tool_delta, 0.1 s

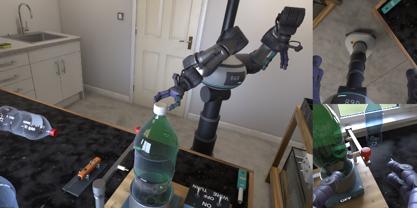R 48 317 619, -61 34 -72, -76 0 65, 47, tips 0 -30 96, 8 29 97, -8 29 97. L 450 199 760, 0 100 0, -93 0 -37, 83, tips 0 50 96, 8 -49 97, -8 -49 97. Camera 615, 4 45 89, 100 -8 0

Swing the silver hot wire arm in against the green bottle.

done
